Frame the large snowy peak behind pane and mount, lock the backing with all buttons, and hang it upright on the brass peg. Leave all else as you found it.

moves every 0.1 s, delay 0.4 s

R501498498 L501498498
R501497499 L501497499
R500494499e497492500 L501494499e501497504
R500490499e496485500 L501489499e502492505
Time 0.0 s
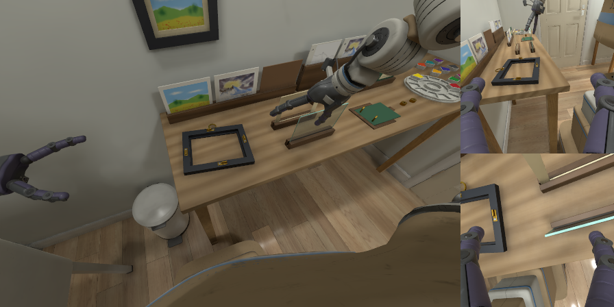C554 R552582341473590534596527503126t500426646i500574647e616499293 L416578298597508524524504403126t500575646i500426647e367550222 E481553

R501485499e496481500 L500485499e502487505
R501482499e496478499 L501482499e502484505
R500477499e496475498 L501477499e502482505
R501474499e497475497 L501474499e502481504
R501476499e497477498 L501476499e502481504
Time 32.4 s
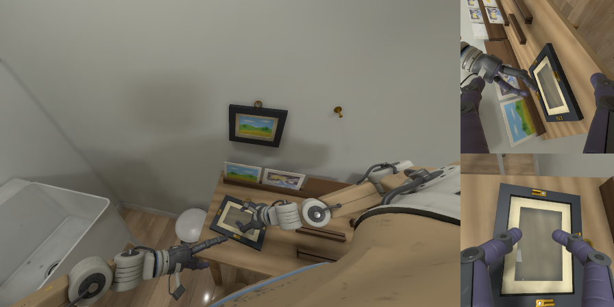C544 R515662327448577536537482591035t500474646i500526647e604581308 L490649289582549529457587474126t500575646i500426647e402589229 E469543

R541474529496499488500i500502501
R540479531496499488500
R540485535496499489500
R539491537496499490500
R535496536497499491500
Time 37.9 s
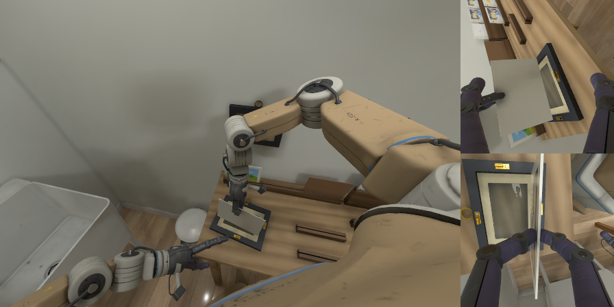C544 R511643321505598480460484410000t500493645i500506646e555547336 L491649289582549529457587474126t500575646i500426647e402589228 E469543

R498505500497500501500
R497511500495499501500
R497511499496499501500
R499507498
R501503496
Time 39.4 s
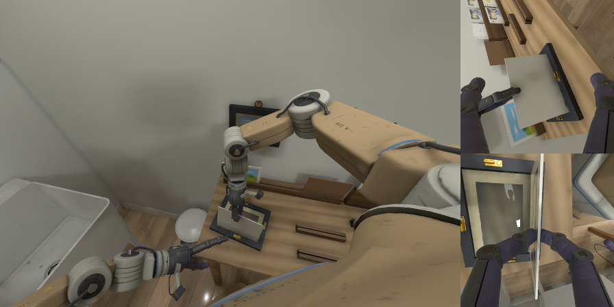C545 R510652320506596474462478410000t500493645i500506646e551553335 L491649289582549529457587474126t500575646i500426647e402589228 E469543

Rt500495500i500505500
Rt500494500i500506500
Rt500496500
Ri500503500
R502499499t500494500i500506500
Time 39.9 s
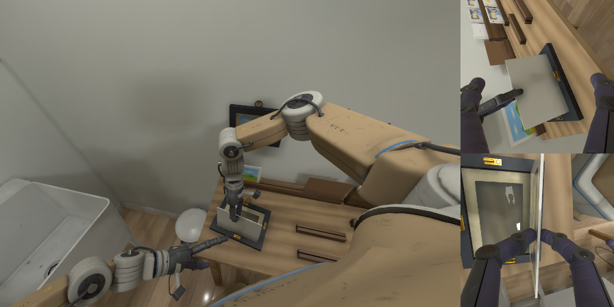C545 R509653320509596473461478410001t500491646i500509647e548554334 L491649289582549529457587475126t500575646i500426647e402589228 E469543

R509500504502500504500t500483500i500517500
R518502509505500508500
R522505512507501511500
R522509515507501512500i500505500
R518514517507501512500
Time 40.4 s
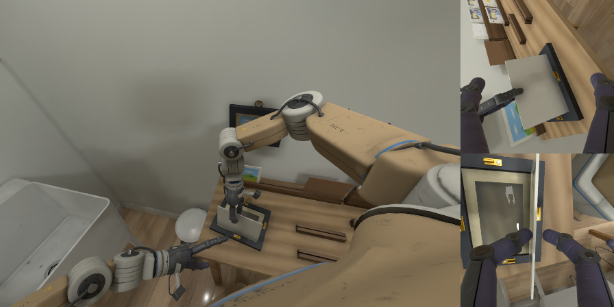C545 R510653320509596473461478410013t500485646i500515646e548554334 L491649289582549529457587474126t500575646i500426647e402589228 E469543

R512518518506501511500
R510521517506501510500
R508522515506501509500
R506521511504501506500
R504520506502501503500e498510497
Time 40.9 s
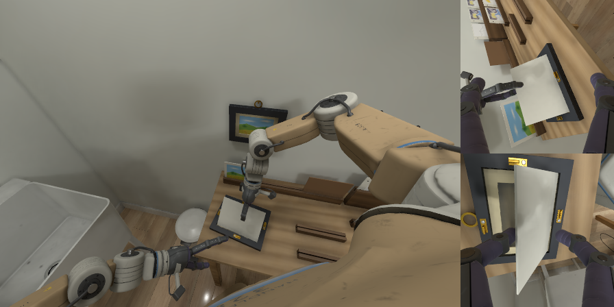C545 R519658328489598484464481409045t500469646i500530647e570555335 L490649289582549529457587474126t500575646i500426647e402589228 E469543

R502518503501500502500
R500515502501500501500
R502508505
R505503508t500501501
R505501509
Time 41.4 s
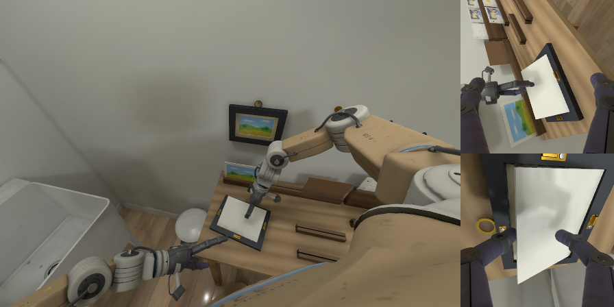C545 R523670336477597492465483408045t500468646i500530647e577562332 L490649289582549529457587474126t500575646i500426647e402589228 E469543

R503502507
R499501499
R497500492
R496499488t500500499
R496498488
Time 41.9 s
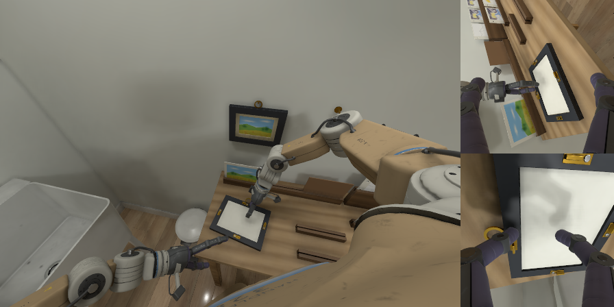C545 R525676341476597492465484408044t500469646i500530647e576565331 L490649289582549529457587474126t500575646i500426647e402589228 E469543

R498492493
R500485498
R501478503
R502475505
R501483503
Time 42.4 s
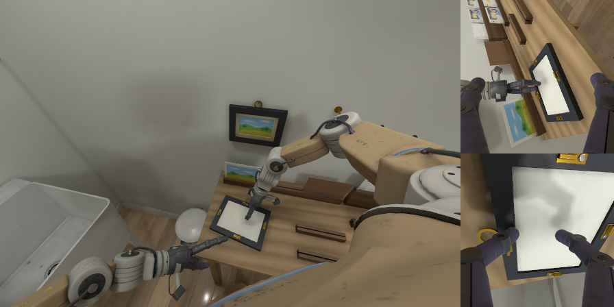C545 R523676338476597492465484408044t500469646i500530647e575566331 L490649289582549529457587474126t500575646i500426647e402589228 E469543

hold
hold
R500499498
hold
Re501506498
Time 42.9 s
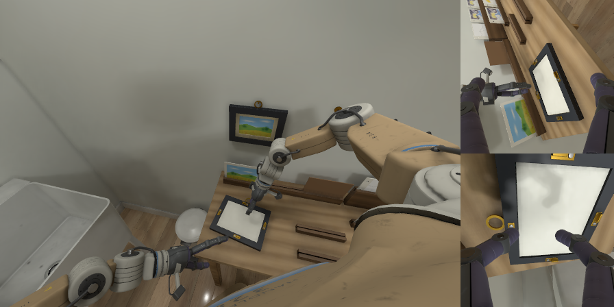C545 R524667339476597492465484408044t500469646i500530647e579560332 L490649289582549529457587474126t500575646i500426647e402589228 E469543

Re506513494
Re508517492
Re506518492
Re504518492
R499498499e503518491
Re502518491
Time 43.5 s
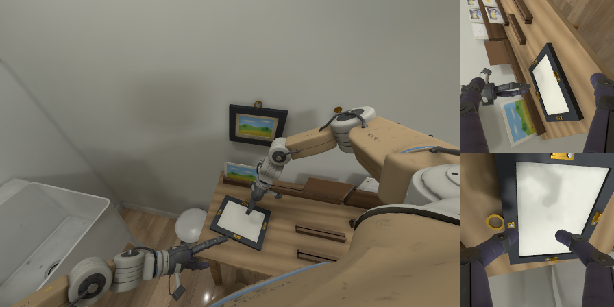C545 R524667339476597492465484408044t500469646i500530647e581563331 L490649289582549529457587474126t500575646i500426647e402589228 E469543

Re501518491
Re500518490
Re499518489
Re498518489
Re496519489
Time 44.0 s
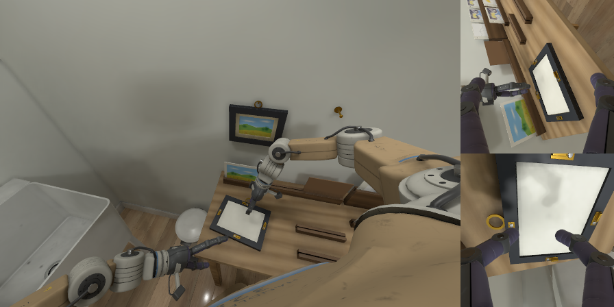C545 R524667339476597492465484408044t500469646i500530647e585572326 L490649289582549529457587474126t500575646i500426647e402589228 E469543

R501496498500502500500t500504500i500495500e499515489
R505490495500509499500e507506492
R512484491499518498500t500504500i500495500e517496495
R518477486498526498500t500504500i500495500e525490495
R523471484497533498500t500504500i500495500
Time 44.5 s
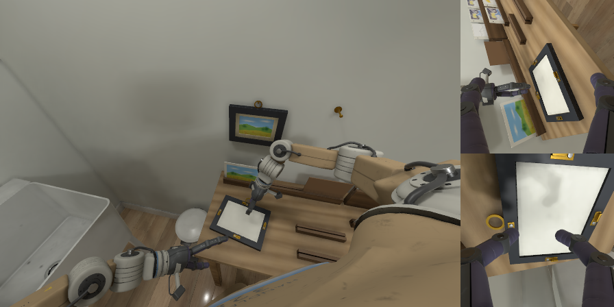C545 R524667339476597492465483408044t500469646i500530647e585582319 L490649289582549529457587474126t500575646i500426647e402589228 E469543

R528468485496539499500t500504500
R532468488494542500500i500494499
R537472495492544503500i500499500
R539478503491544506500t500505499i500491498
R541482510490543510500t500501500i500501500
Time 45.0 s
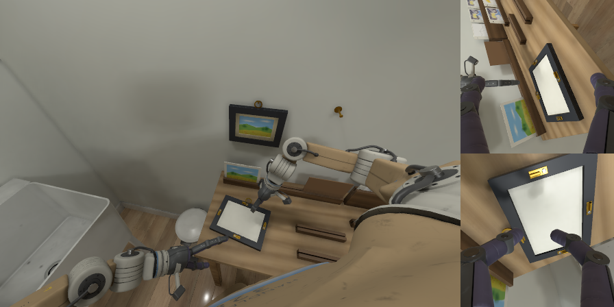C545 R532657334477597499431483429031t500475646i500523647e596580315 L490649289582549529457587474126t500575646i500426647e402589228 E469543

R542484514490543512500
R541485516491541512500t500498501
R542485517490541513500e499430501
R543487517490540513500
R549490519489540513500
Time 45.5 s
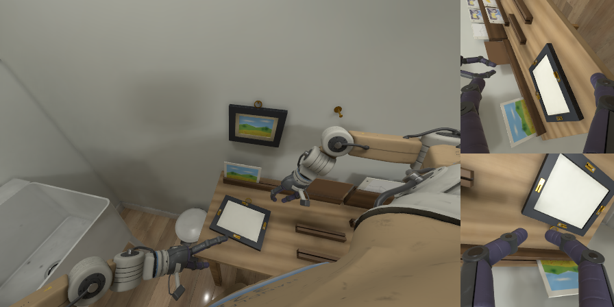C544 R553644334471596505404471506019t500480645i500517646e618558308 L490649289582549529457587474126t500575646i500426647e402589229 E469543

R551495518487536514500
R552499518485533516500
R552503518484530516500
R551505518485527516500
R548505517486525516500
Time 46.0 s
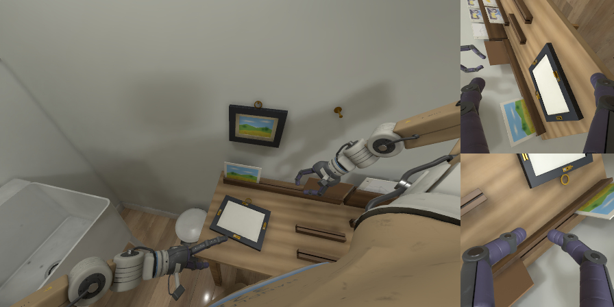C544 R576638344458589514445462574025t500478646i500520646e620527306 L490650289582549529457587474126t500575646i500426647e402589229 E469543

R542505514487522514500
R531504510490516510500
R519502505494510506500
R509500501
R502499499500502500500
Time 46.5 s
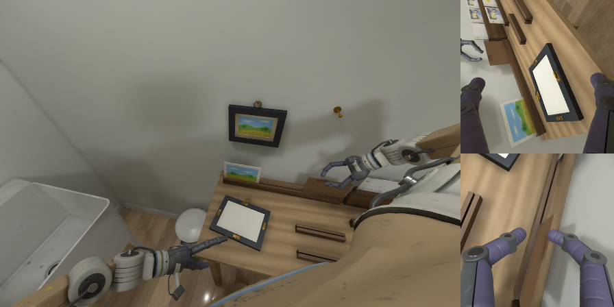C544 R603640355441579517503481598025t500478646i500520646e622541304 L490649289582549529457587474126t500575646i500426647e401589228 E469543

hold
R499497498
hold
hold
hold
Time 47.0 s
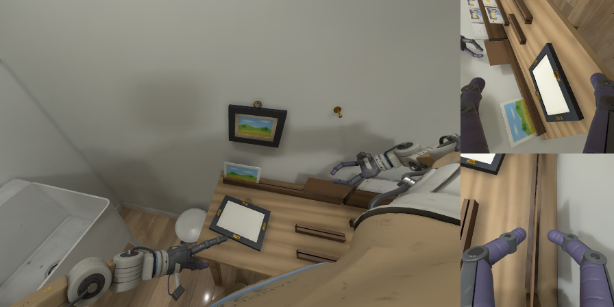C544 R613642359436574519521494597025t500478646i500520646e620558303 L490649289582549529457587474126t500575646i500426647e401589228 E469543

hold
hold
R499497497
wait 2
R500508498t500504500i500498501
R500517497t500505500i500496501e493521501
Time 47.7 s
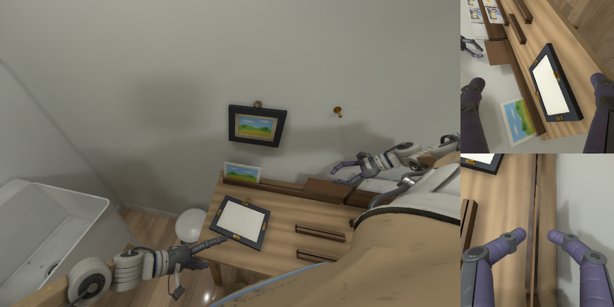C544 R613642359436574519522493597025t500478646i500520646e621557303 L490649289582549529457587474126t500575646i500426647e401589228 E469543

R500519497t500505500e491524501
R500517497t500501499i500498499e489525502
R499509498t500507498i500490496e491516502
Rt500501500i500498499
Rt500507498i500489496
